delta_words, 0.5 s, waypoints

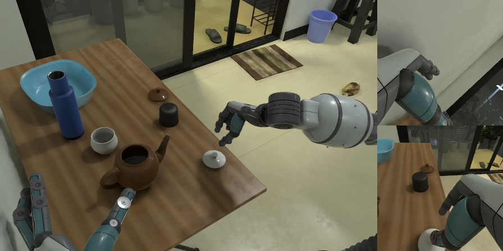R 129 737 731, -45 89 -7, -15 1 99, 22, tips 21 29 153, 22 88 155, 9 54 93. L -154 445 304, -5 -1 100, 97 26 5, 119, tips 21 13 152, 30 -130 154, 6 -130 154. Camera 1549, 2 69 72, 100 -4 0

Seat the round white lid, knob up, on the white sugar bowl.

R right 27 down 42 near 8 tipaway 0 open 1t500500500i500499501m500500500 L up 1 tipaway 0
